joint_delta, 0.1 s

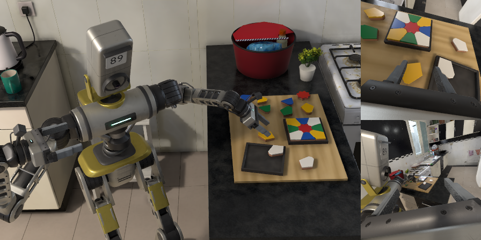R joints 64 49 0 100 -41 88 -21, 333 -217 1314, -4 99 -9, 100 5 3, 110. L joints -51 25 64 134 -149 73 39, 190 588 899, 39 60 -70, 84 -54 0, 65. Torso joints 380. Base. Camera 1400 -375 2131, -72 34 -61, 47 88 -7

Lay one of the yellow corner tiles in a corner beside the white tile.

R500500499500499500500500 L506427513504515451412500 B500500500
